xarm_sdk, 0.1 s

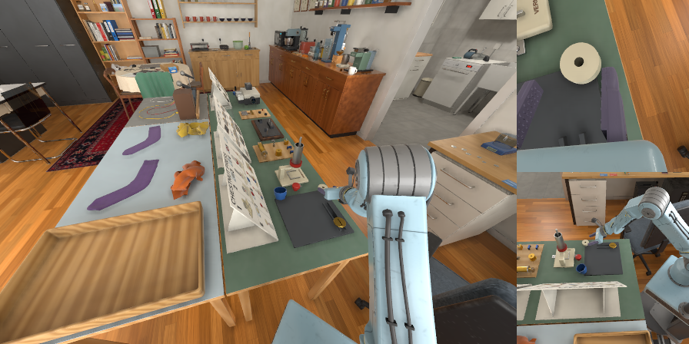R 636 210 856, 65 53 -55, 63 -78 -1, 60. Base. Camera 11 228 1425, 64 39 -67, 52 -86 0
arm.set_servo_cartesian([636.0, 209.5, 855.7, -179.1, -56.9, 38.3])
arm.set_gripper_position(714)
base.move(0.0, 0.0, 0.0)

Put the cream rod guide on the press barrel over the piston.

arm.set_servo_cartesian([649.0, 220.9, 839.7, -179.2, -56.9, 38.4])
base.move(0.1, 0.0, 0.0)
